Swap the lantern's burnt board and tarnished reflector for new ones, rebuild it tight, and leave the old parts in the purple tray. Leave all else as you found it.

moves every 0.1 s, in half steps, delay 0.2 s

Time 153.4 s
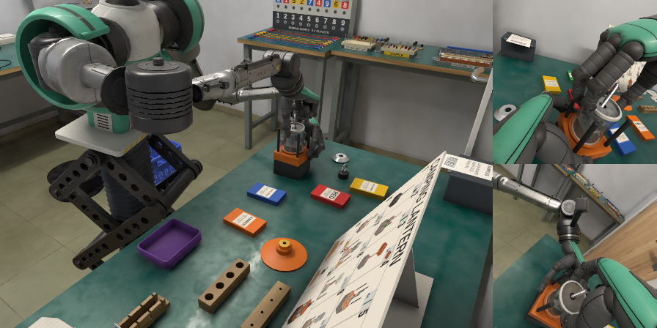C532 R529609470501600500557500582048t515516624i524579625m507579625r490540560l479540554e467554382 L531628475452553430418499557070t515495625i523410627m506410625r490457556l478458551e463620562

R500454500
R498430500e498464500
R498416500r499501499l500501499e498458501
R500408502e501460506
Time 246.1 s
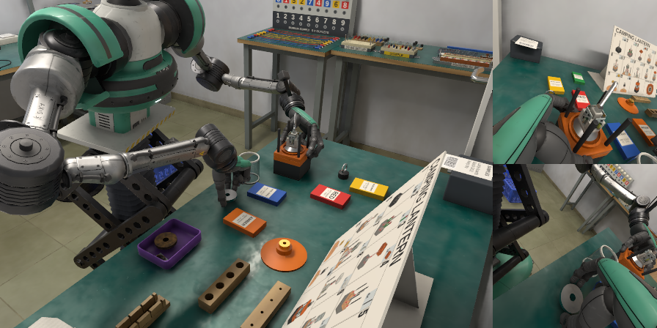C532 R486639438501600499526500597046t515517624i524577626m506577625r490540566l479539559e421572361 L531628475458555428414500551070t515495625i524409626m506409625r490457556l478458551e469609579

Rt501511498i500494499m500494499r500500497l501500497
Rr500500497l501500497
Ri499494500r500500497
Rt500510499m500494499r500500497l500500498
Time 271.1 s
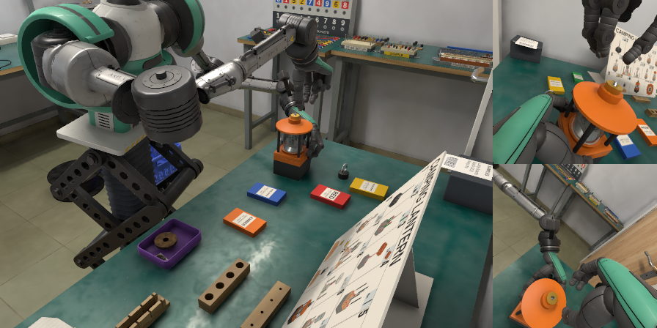C532 R537592469501600500552499585035t515523624i523573625m506573625r490540565l479539559e469558386 L531628475458555428414500550070t515495625i524409626m506409625r490457556l478458551e469609579

R555580485498504500500i500501501e514528528
R555580486e515526530
R554578488500504498500
R552576488500504498500
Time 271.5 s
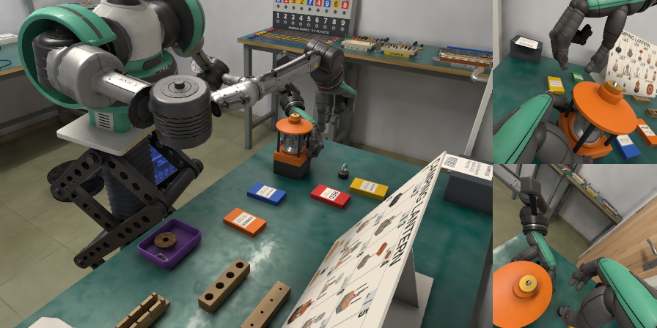C532 R552608465500600499555501584037t515521625i524573626m506573626r490540566l479539560e474566395 L531628475458555428414500551070t515495625i524410626m506409625r490457556l478458551e469609579

R542560489
R528542494498502500500
R515520497
hold
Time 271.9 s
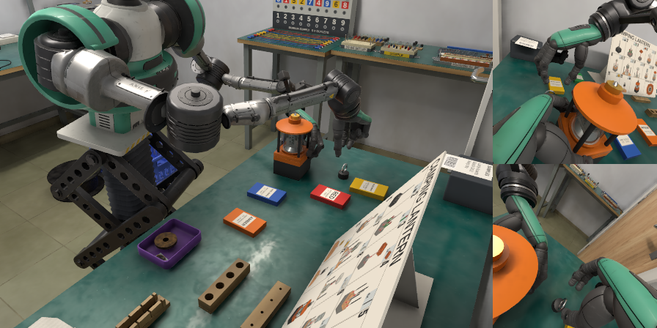C532 R561623462500600499556501583037t515521625i524573626m506573626r490540566l479539560e477571402 L531628475458555428414500551070t515495625i524410626m506409625r490457556l478458551e469609580

hold
Lt499475498i498513500m501512498
R498502500
R500518500500502498500
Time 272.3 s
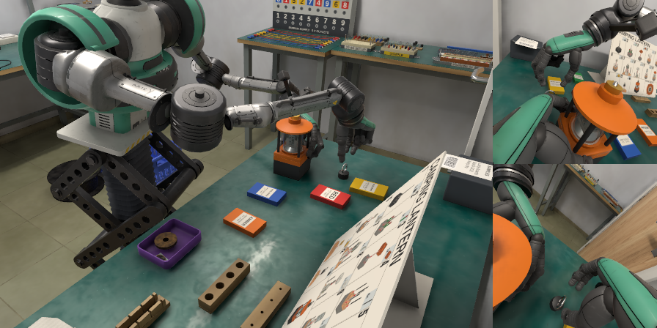C532 R562624462500600499557501582037t515521625i524573626m506573626r490540566l479539560e477572403 L531628475458555428414500551070t515495625i524410626m506409625r490457556l478458551e469609579

R500538498
R500552498
R500554500
R498548500
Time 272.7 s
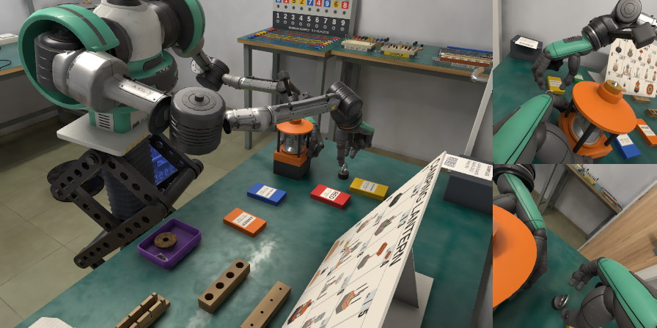C532 R563630462501600499558500582037t515521625i524573626m506573626r490540566l479539560e476575404 L531628475458555428414500550070t515495625i523410626m507410624r490457556l478458551e469609579

R498534500
R500516500
hold
R500500500
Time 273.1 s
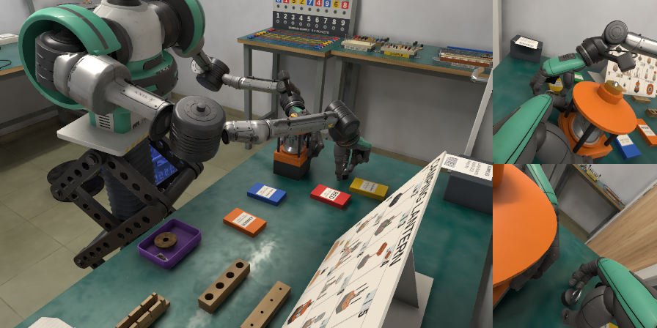C532 R562639462501600499557500582037t515521625i524573626m506573626r490540566l479539560e476579405 L531628475458555428414500551070t515495625i523410626m507410624r490457556l478458551e469609579

Rt500504500i500496500m500497500
Rt500506500i500494500m500491500
Rt500506500i500494500m500494500
Rt500506500i500493500m500494500
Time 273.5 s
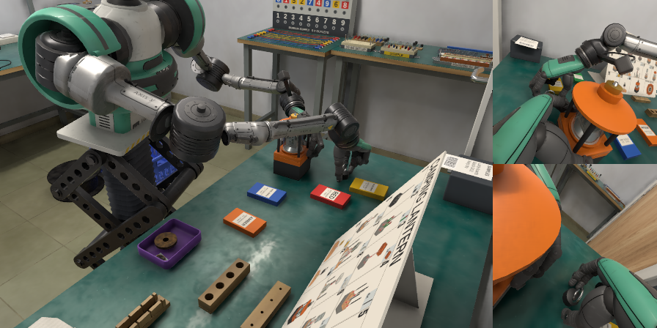C532 R562639462501600499557500582035t515522625i524572626m506572626r490540566l479539560e476579406 L531628475458555428414500551070t515495625i523410626m507410624r490457556l478458551e469609579

Rt500503500i500497500m500499500
Rt500509497i499495498m500495498r500500499l500500499
Rt501519494i498491497m500491496r500500497l500500497
Rt503528489i498486495m499486494
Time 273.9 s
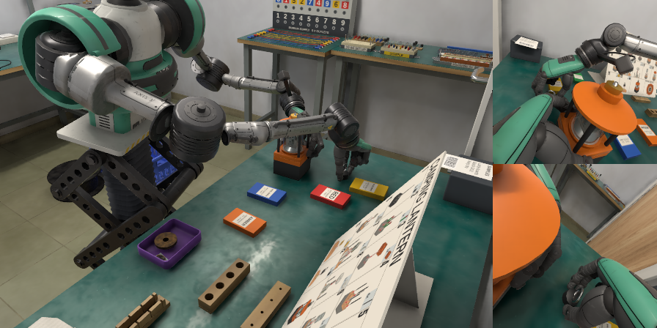C532 R562639462501600499557500582023t515527625i524565626m506565626r490540566l479539560e476579405 L531628475458555428414500551070t515495625i523410626m507410624r490457556l478458551e469609579

Rt502519494i499490497m499491497r500500497l501500497
Rt502517495r500500497
Rr500500497l501501498
Rt502518494r500500497l500500498
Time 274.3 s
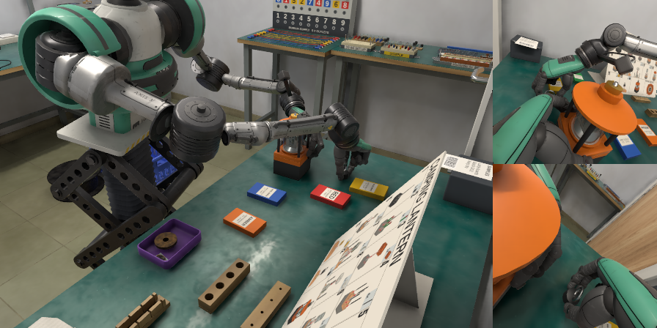C532 R562639462501600499557500582019t515530624i524564625m506563625r490540563l479540556e476579406 L531628475458555428414500551070t515495625i523410626m507410624r490457556l478458551e469609579

hold
Rr500501497l500500498
hold
R500496500
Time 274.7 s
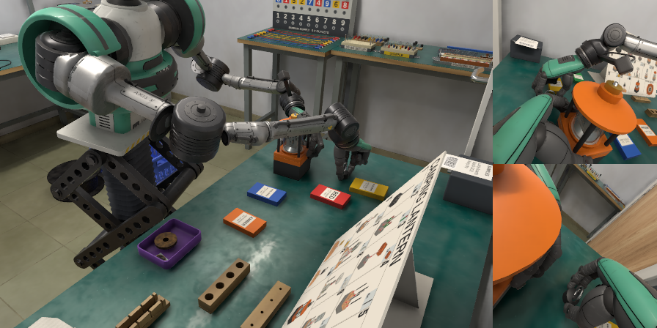C532 R562639462501600499557500582019t515530624i524564625m506563625r490540559l479540554e476579406 L531628475458555428414500551070t515495625i523410626m507410624r490457556l478458551e469609579

R500480500r499501498l500501499e503484495 Li500512501m499512499
R498460501500496500500
R485438504500478500500
R471424507500458500500i498490497r500502499l500501499
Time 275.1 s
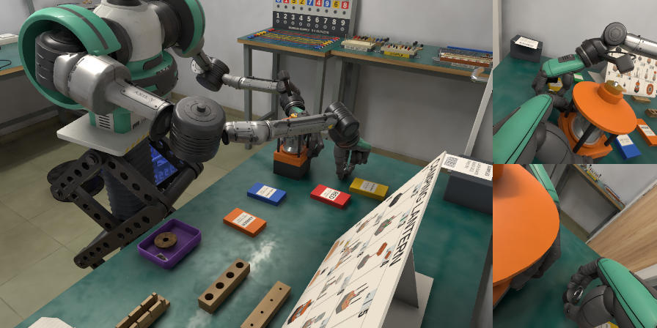C532 R562638462501600499557500582019t515530624i524564625m506563625r490541557l479540552e476578405 L531628475458555428414500551070t515495625i523410626m507409624r490457556l478458551e469609579

R463416510500442500500t502519494i498489497m500491496
R456414510500432502500t502522493i498488496m500490496
R454416512500428502500t502524491i498486495m500489495
R454416513500428500500t503526490m500488495e519458525
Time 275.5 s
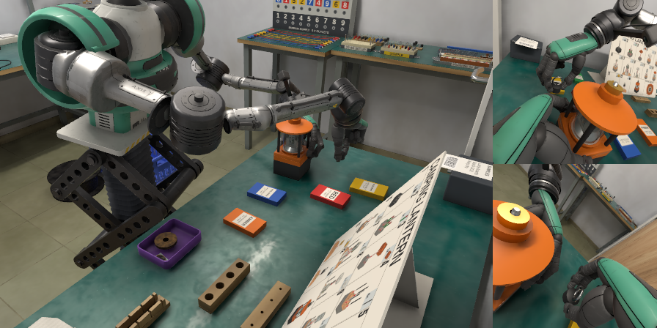C532 R557623463502600499534500594019t515530624i524564625m506563625r490543556l478542551e477572403 L531628475458555428414500551070t515495625i524409627m506409625r490457556l478458551e469609579

R452414513500428500500e520452529
R452414513500428502500
R450420513500428502500
R447430514500428502500
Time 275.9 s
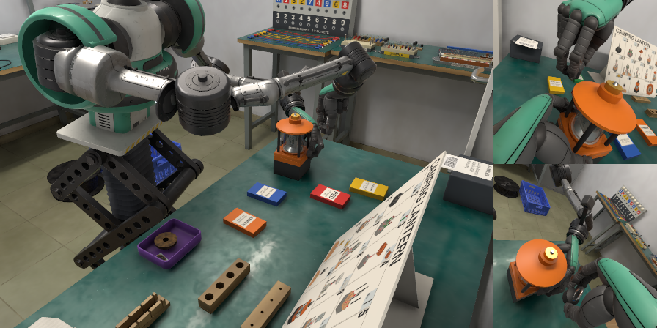C532 R547603466502600500476501597018t515530624i524564625m506563625r490543556l478542551e481562410 L531628475458555428414500551070t515495625i524409627m506409625r490457556l478458551e469609579

R439456516500430502500e508474527
R432482517500436502500e502478507
R450510513500458502500e499494498
R474524506500482502500
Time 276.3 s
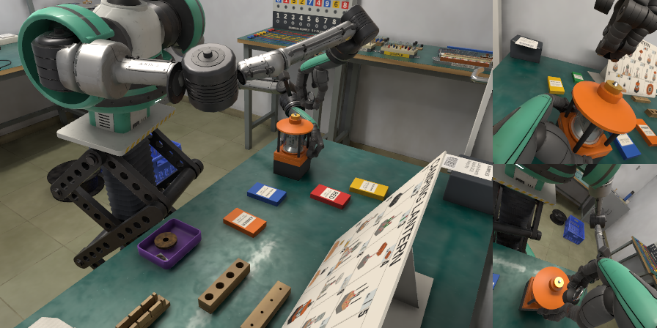C532 R535591469502600501432501573018t515530624i524564625m506563625r490543556l478542551e483556414 L531628475458555428414500551070t515495625i524409627m506409625r490457556l478458551e469609579

R489522502500494502500t502522492i498487496m499490496
Rt502517495i498490497m500492497
R500502500
hold
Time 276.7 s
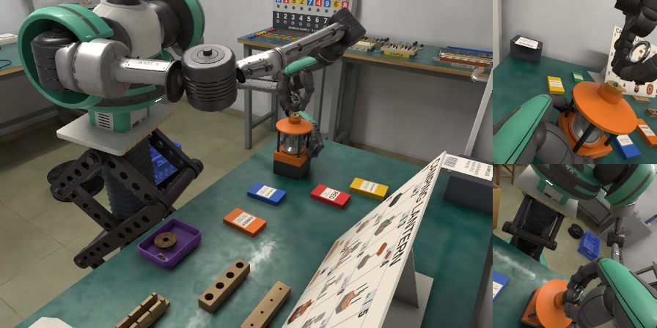C532 R529594470501600500422501563019t515530624i524564625m506563625r490543556l478542551e482557414 L531628475458555428414500551070t515495625i524409627m506409625r490457556l478458551e469609579

hold
R500506500499500504500
R501512502499500506500 Lt501475498i499513500
R501512502499500506500
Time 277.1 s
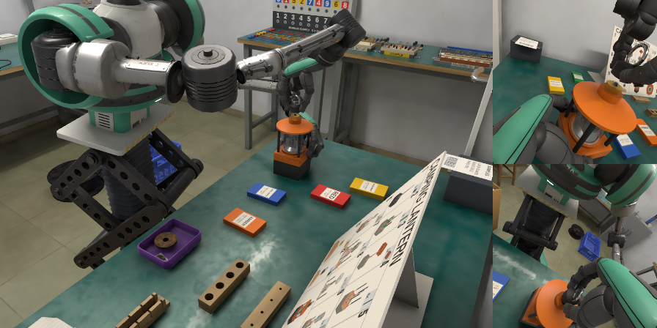C532 R529595470501600500422500563019t515529624i524564625m507563625r490543556l478542551e482557414 L531628475458555428414500551070t515495625i524409627m506409625r490457556l478458551e469609579

R500508500500508502500
R500504498500548500500
R499502496500592500500e467520397
R499502496500616500500t502521493i498489496m499491496
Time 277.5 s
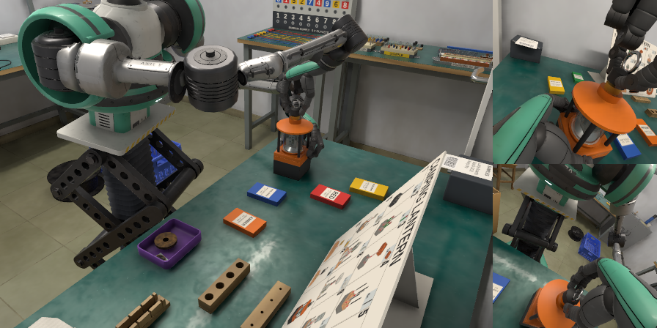C532 R530597471497600499426499568019t515529624i524564625m507563625r490543556l478542551e482560412 L531628475458555428414500551070t515495625i523410627m506409625r490457556l478458551e469609579

R497502497500620500500t503523492i498487496m499489496
R497500497502616499500t504526490i498486495m499488494e443494404
R496500499502610499500
R496500499502604500500
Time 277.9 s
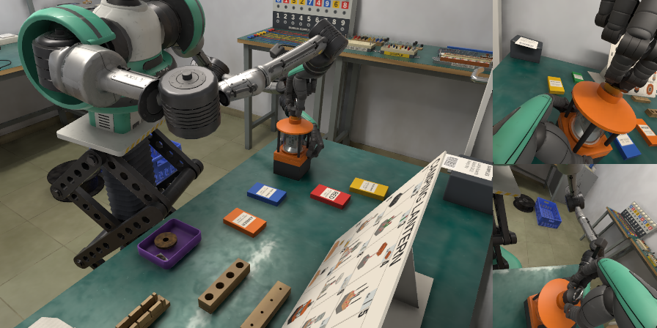C532 R530597470498600500499500600019t514530624i524564625m506563625r490543556l478542551e471561389 L531628475458555428414500551070t516495625i523410627m506409625r490457556l478458551e469609580

R496500499502598500500m500488495
R496500501502598499500
R497500503500600498500e505478505
R497500503500604500500
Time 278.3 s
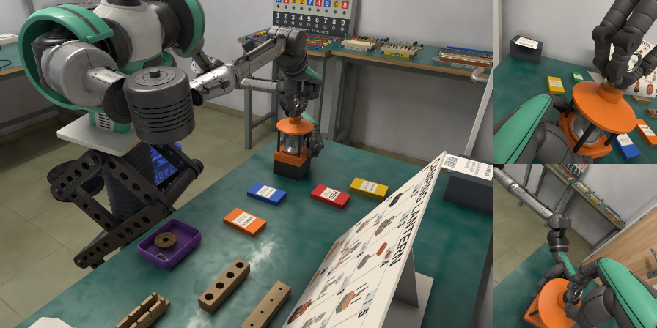C532 R529597470499600502560499580018t514531624i524564625m506564625r490543556l478542551e466556382 L531628475458555428414500551070t516495625i523410627m506409625r490457556l478458551e469609579

R497500503500612500500
R499500504498618500500
R499500504498620500500e556484592
R499500504498620500500e552478601
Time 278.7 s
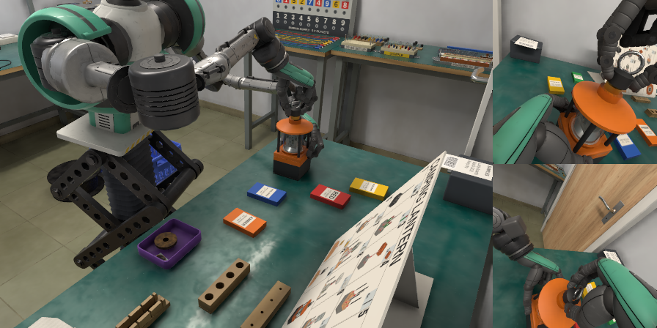C532 R529597470501600502599498516018t514531624i524564625m507564625r490543556l478542551e469552386 L531628475458555428414500551070t516495625i523410627m506409625r490457556l478458551e469609579

R499502504498620501500t505525491e543444613
R499500504498598501500e527436599
R500500502498552500500
R500500500498516500500
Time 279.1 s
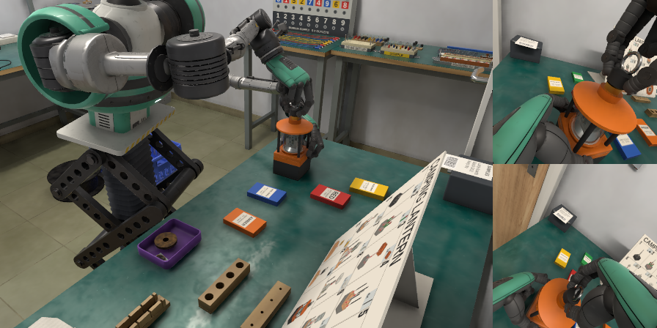C532 R529597471503600500569498428018t515530624i524564625m507564625r490543556l478542551e481543411 L531628475458555428414500551070t516495625i523410627m506409625r490457556l478458551e469609579

hold
hold
Rt504518494i497489497m499491497
Rt502509497i499494498m500495498e499490504
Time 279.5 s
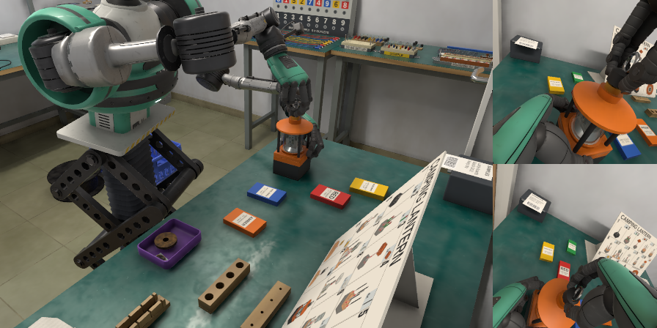C532 R529597471503600499559498419018t515530624i524564625m507563625r490543556l478542551e481542413 L531628475458555428414500551070t516495625i523410627m506409625r490457556l478458551e469609579

R502498500501500504500t500501500i500499500m500499500
R502498500503498505500t500499500i501500500m500501500e498486501
R502498500501496502500i500501500m500502500e496482499
R500498500500476502500t500499500i500502500m500502500e491478486
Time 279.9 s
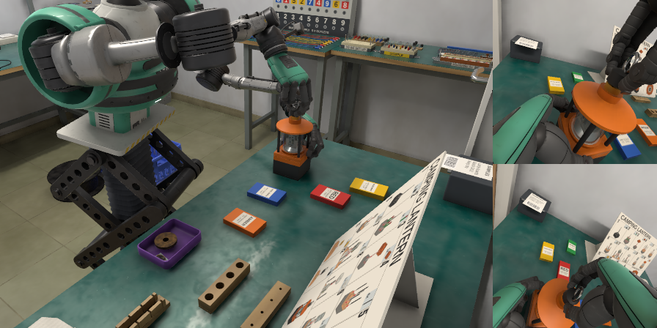C532 R529597471501600499559499419021t515528624i524565625m506564625r490543556l478542551e481540413 L531628475458555428414500551070t516495625i523410627m506409625r490457556l478458551e469609579

R500498500500436500500t500498500i500503500m500502500
R499498498500402500500t500495500i500505500m500505500r500499502l500499501
R497500497500386500500t500496500i499503500m500505500r500498506l501498505
R498500500502382500500m500502500r500499504l500499504
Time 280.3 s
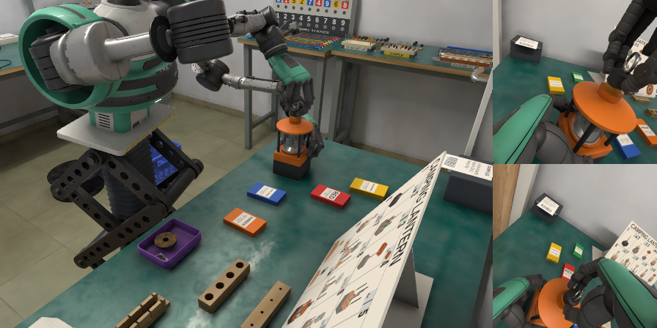C532 R529596471500600500581500442026t515526624i525568625m506567625r490543556l478542551e477537404 L531628475458555428414500551070t516495625i523410627m506409625r490457556l478458551e469609579

R498500500502382500500r500497504l501498504
R500498498502388499500r500498504l501498503e456528428
R500498498502396499500l501499503
R502498499502404499500r500500502
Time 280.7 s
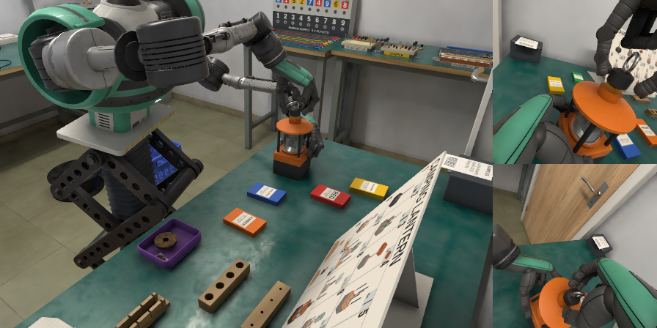C532 R529597471499600499599501513032t515523624i524570625m506571625r490541561l478540555e470541390 L531628475458555428414500550070t516495625i523410627m506409625r490457556l478458551e469609579

R502500499502408499500r500500502l500500501
R502500499502410500500l500500501
R502500499500406500500r500501501 Lt499475498
R502500499500402500500i500499500r500501501
